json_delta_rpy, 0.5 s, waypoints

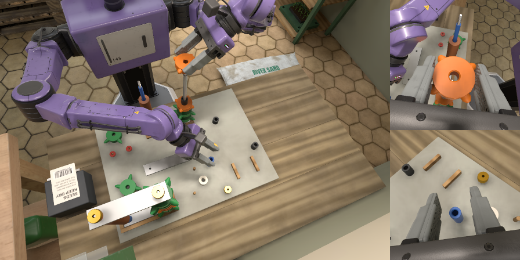R 644 100 139, 51 57 -65, 74 -67 0, 41. L 435 96 353, -4 -76 -64, -100 6 0, 53. Base. Camera 785 -66 786, -34 22 -91, 42 91 6

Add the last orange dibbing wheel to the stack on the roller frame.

{"right": {"position": {"x": -2.1, "y": 11.7, "z": -22.6}, "rotation": {"roll": 0.6, "pitch": -0.3, "yaw": 2.6}}, "left": {"position": {"x": -0.1, "y": 0.1, "z": 0.0}, "rotation": {"roll": -0.1, "pitch": 0.0, "yaw": 0.1}, "grip": 0.46}}
